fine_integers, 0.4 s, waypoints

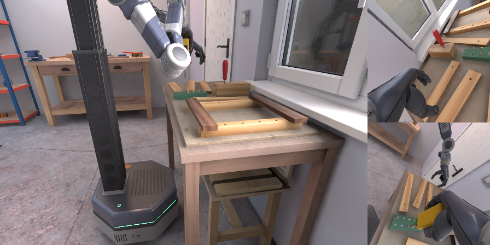R 314 7 1015, 6 4 -100, 33 94 5, 36, tips 2 16 123, 21 64 125, 4 69 126, -13 73 122, -27 65 109. L 441 276 938, 0 0 -100, -82 57 0, 60, tips 15 -9 125, 23 -84 126, 6 -84 125, -10 -40 66, -22 -39 59. Base. Camera 167 -1022 1065, 13 91 -39, 99 -15 -2
31439,671,101495,5123,30480,698,3613,223,1570,12264,2081,6427,12463,425,6941,12551,-1260,7269,12185,-2748,6514,10917,44135,27603,93840,14493,-27857,-38,6050,1520,-892,12459,2324,-8445,12583,638,-8439,12540,-980,-4042,6625,-2165,-3946,5914,0,0,0

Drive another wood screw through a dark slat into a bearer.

30208,1492,98251,4233,30590,818,2146,479,3463,11934,2062,5432,12165,395,6246,12329,-1201,7021,12145,-2742,6525,10917,44132,27618,93824,14478,-27889,-83,6092,1525,-901,12460,2322,-8464,12583,635,-8457,12543,-981,-4045,6639,-2150,-3946,5917,0,96,4
